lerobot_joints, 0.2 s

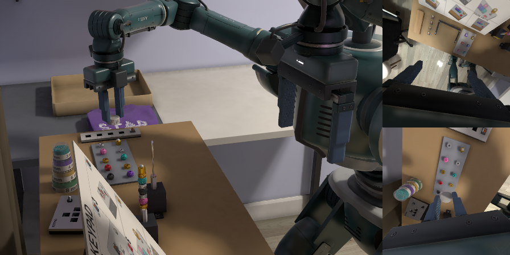R joints 117 53 -107 94 -73 94 -72, 476 -289 147, -1 1 -100, -93 -36 0, 29. L joints -17 128 51 99 132 -108 38, 351 301 328, 0 0 -100, 0 -100 0, 110. Torso joints 317. Base. Camera 763 872 654, -35 -84 -42, -92 39 0
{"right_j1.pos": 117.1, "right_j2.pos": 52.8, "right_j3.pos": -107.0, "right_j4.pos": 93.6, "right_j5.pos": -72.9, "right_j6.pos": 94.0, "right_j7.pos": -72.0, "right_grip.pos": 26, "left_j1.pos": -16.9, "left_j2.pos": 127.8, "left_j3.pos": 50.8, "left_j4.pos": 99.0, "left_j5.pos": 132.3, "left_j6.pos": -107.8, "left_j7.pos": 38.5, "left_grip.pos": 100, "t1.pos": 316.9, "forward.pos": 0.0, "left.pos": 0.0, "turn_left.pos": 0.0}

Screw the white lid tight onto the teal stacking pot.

{"right_j1.pos": 114.0, "right_j2.pos": 43.6, "right_j3.pos": -105.1, "right_j4.pos": 79.3, "right_j5.pos": -73.1, "right_j6.pos": 94.3, "right_j7.pos": -100.8, "right_grip.pos": 18, "left_j1.pos": -16.9, "left_j2.pos": 127.8, "left_j3.pos": 50.8, "left_j4.pos": 98.9, "left_j5.pos": 132.4, "left_j6.pos": -107.9, "left_j7.pos": 38.4, "left_grip.pos": 100, "t1.pos": 316.6, "forward.pos": 0.0, "left.pos": 0.0, "turn_left.pos": 0.0}
